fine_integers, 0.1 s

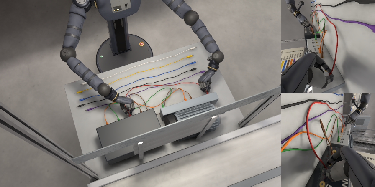R 744 -164 56, 76 -2 -65, -2 100 -6, 0, tips 17 35 125, 16 54 126, 6 44 69, -10 41 62, -22 39 56. L 765 331 56, 76 0 -65, 4 100 5, 0, tips 17 -36 124, 16 -56 125, 6 -44 70, -10 -41 62, -21 -40 56. Base. Camera 1278 -255 1688, -36 11 -93, 33 94 -2
74381,-16386,5599,-565,22750,-518,0,1714,3546,12476,1644,5357,12554,614,4355,6928,-978,4099,6168,-2168,3946,5582,76538,33091,5579,741,22719,345,0,1740,-3631,12396,1647,-5595,12503,642,-4405,7027,-1029,-4099,6223,-2111,-3952,5639,0,0,0

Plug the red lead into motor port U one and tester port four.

74189,-16504,5631,-499,22686,-527,37,1701,3408,12473,1636,5380,12562,612,4355,6883,-984,4118,6167,-2145,3944,5570,76194,33069,5600,704,22673,358,0,1731,-3586,12394,1645,-5649,12504,636,-4392,7082,-1049,-4125,6210,-2150,-3939,5689,55,0,-3
